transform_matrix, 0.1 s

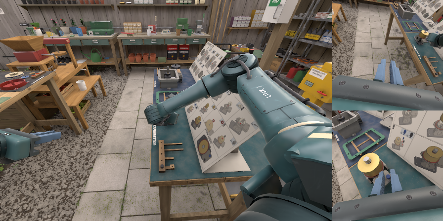R 553 -326 72, 44 -65 -61, -83 -56 0, 16. L 531 127 192, 58 -58 -57, -71 -71 0, 12. Base. Camera 105 -42 512, 69 -39 -61, -49 -87 0
right matrix: 0.345 -0.828 0.442 0.553 -0.506 -0.561 -0.655 -0.326 0.790 0.002 -0.613 0.072; gripper: 0.016
left matrix: 0.406 -0.706 0.580 0.531 -0.403 -0.708 -0.580 0.127 0.820 0.001 -0.572 0.192; gripper: 0.012
base: 0.000 0.000 0.000

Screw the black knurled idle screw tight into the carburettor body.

right matrix: 0.423 -0.795 0.435 0.544 -0.476 -0.603 -0.639 -0.317 0.771 0.064 -0.634 0.084
